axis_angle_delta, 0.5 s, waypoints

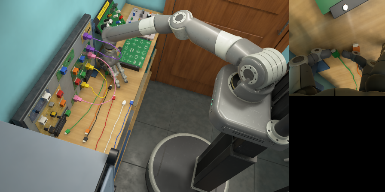R 711 -198 806, 1 10 -100, -90 44 3, 27, tips 0 -27 158, 30 124 157, 0 23 159, -30 125 157. Base. Camera 342 651 1946, 8 -56 -83, -95 -31 11

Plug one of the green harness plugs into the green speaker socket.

position: -0.5 0.0 -0.6; rotation: -0.39 -0.86 0.32 0.7; gripper: 3.1; thumb: 0.0 0.0 0.0; index: 0.0 0.0 0.0; middle: 0.0 0.4 0.3; ring: 0.0 0.0 0.0
base: 0.0 0.0 0.0
